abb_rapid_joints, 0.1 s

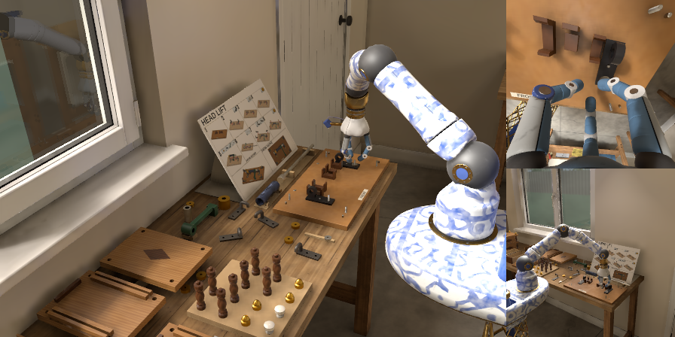R joints 17 52 -40 86 38 56 41, 454 -363 72, 0 -1 -100, -32 -95 1, 26, tips 0 -21 146, 18 10 147, -18 11 147. Torso joints 518. Base. Camera -14 1174 893, 43 -77 -47, -88 -46 -5
MoveAbsJ [17.2,52.5,-39.9,85.6,37.8,55.5,41.1], vmax, fine, tool0;
g_MoveTo 26.2;
Set_thumb [0.0,-21.0,146.2];
Set_index [18.3,10.4,146.5];
Set_middle [-18.3,10.8,146.6];
Set_torso [518.3];
Set_base [0.0,0.0,0.0];

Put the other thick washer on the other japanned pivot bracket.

MoveAbsJ [10.1,46.7,-40.4,96.0,36.4,51.4,41.0], vmax, fine, tool0;
g_MoveTo 26.4;
Set_thumb [0.0,-21.1,146.2];
Set_index [18.1,10.1,146.9];
Set_middle [-18.4,10.9,146.5];
Set_base [0.0,-0.1,0.0];
